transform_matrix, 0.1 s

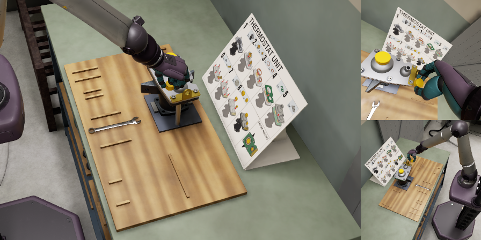R 563 -59 1055, -1 10 -99, 99 -17 -2, 20, tips 15 28 124, 24 63 125, 6 63 126, -10 43 56, -22 42 51. Base. Camera 175 -1045 2104, 26 61 -75, 94 -35 5
matrix: 0.167 0.986 -0.007 0.563 0.981 -0.165 0.103 -0.059 0.100 -0.024 -0.995 1.055; gripper: 0.020; thumb: 0.015 0.028 0.124; index: 0.024 0.063 0.125; middle: 0.006 0.063 0.126; ring: -0.010 0.043 0.056; little: -0.022 0.042 0.051
base: 0.000 0.000 0.000

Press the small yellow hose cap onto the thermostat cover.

matrix: 0.167 0.986 -0.004 0.597 0.986 -0.167 0.014 -0.027 0.014 -0.006 -1.000 1.066; gripper: 0.005; thumb: 0.016 0.036 0.122; index: 0.023 0.059 0.124; middle: 0.006 0.059 0.124; ring: -0.010 0.043 0.055; little: -0.021 0.041 0.051
